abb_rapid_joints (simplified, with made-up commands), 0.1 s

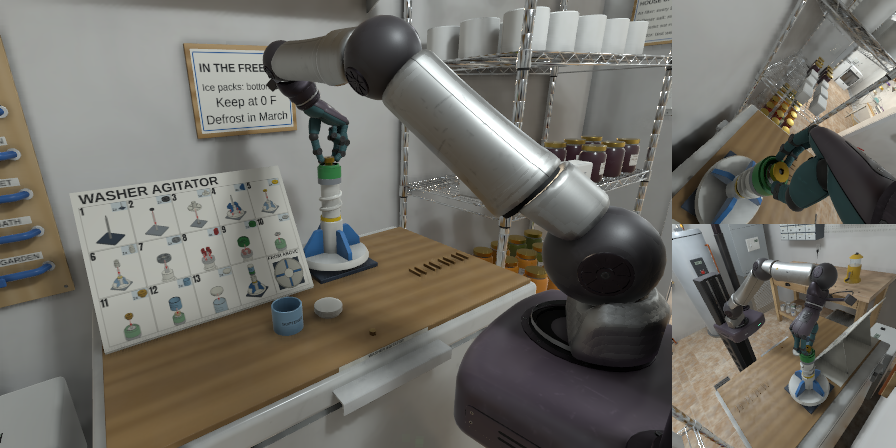R joints -20 50 -49 46 -2 90 82, 653 -102 294, -1 0 -100, -12 -99 0, 27, tips 13 25 124, 24 67 126, 6 66 126, -10 43 56, -22 42 51. Torso joints 682. Base. Camera -32 487 432, 71 -63 -33, -67 -74 -4
MoveAbsJ [-19.7,49.5,-48.5,46.4,-1.6,90.3,82.1], v10, fine, tool0;
g_MoveTo 26.9;
Set_thumb [13.0,24.8,124.3];
Set_index [23.8,67.4,125.5];
Set_middle [6.1,66.0,125.7];
Set_ring [-10.1,43.0,56.1];
Set_little [-22.1,42.3,50.9];
Set_torso [682.2];
Set_base [0.0,0.0,0.0];

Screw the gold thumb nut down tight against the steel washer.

MoveAbsJ [-23.6,35.8,-42.8,67.3,-6.2,61.4,54.7], v1000, fine, tool0;
g_MoveTo 40.4;
Set_thumb [14.6,18.8,124.4];
Set_index [23.8,73.3,125.6];
Set_middle [6.3,74.4,125.2];
Set_ring [-10.0,42.4,60.8];
Set_little [-21.6,40.7,54.9];
Set_base [-0.2,0.0,0.0];
